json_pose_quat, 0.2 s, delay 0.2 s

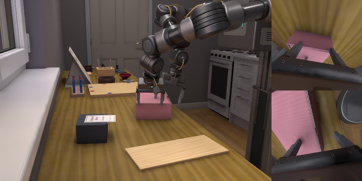R 452 22 877, 22 -2 -98, -97 8 -22, 110. L 555 114 887, -4 -42 -91, 99 -13 1, 92. Camera 741 1196 1206, -11 -97 -23, -99 11 0
{"right": {"position": [0.452, 0.022, 0.877], "rotation": [0.074, -0.672, 0.733, -0.081], "gripper": 0.110}, "left": {"position": [0.555, 0.114, 0.887], "rotation": [0.147, 0.735, 0.643, -0.159], "gripper": 0.092}}

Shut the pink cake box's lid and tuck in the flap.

{"right": {"position": [0.454, 0.022, 0.933], "rotation": [0.069, -0.675, 0.730, -0.079]}, "left": {"position": [0.554, 0.120, 0.895], "rotation": [0.139, 0.737, 0.643, -0.155]}}
